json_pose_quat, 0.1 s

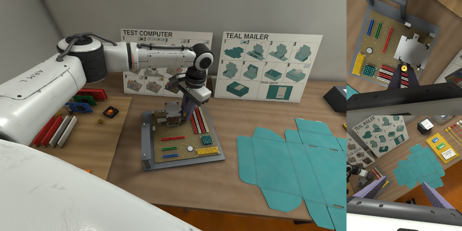R 369 -219 389, 42 3 -91, -34 -92 -19, 128. L 530 143 50, -7 9 -99, 49 87 4, 18. Base. Camera 141 31 529, 59 26 -77, 40 -92 0
{"right": {"position": [0.369, -0.219, 0.389], "rotation": [0.055, -0.957, 0.190, -0.210], "gripper": 0.128}, "left": {"position": [0.530, 0.143, 0.050], "rotation": [0.046, -0.250, -0.967, -0.035], "gripper": 0.018}, "base": [0.000, 0.000, 0.000]}

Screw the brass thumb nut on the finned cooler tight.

{"left": {"position": [0.531, 0.144, 0.051], "rotation": [0.045, -0.249, -0.967, -0.041], "gripper": 0.033}}
